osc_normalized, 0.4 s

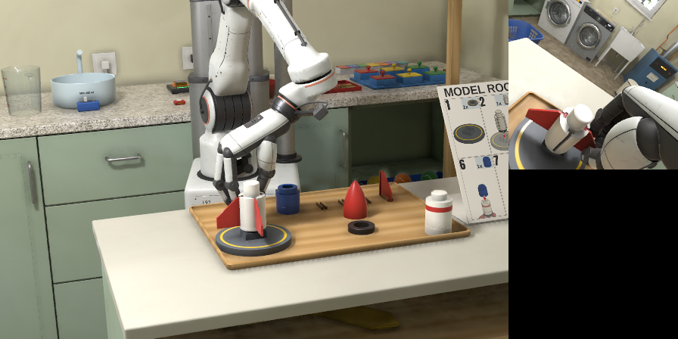R 604 60 70, 3 -7 -100, 23 -97 7, 1, tips 21 55 176, 34 77 178, 8 78 178, -15 61 79, -32 60 72. Base. Camera 2207 110 602, -96 -2 -28, -1 100 -3

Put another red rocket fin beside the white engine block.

[-0.030, 0.018, 0.240, 0.000, 0.015, 0.042, 0.83, 0.000, -0.045, 0.002, 0.001, 0.052, 0.000, 0.001, 0.044, 0.001, -0.003, -0.005, 0.011, 0.002, -0.002, 0.007, 0.000, 0.000, 0.000]
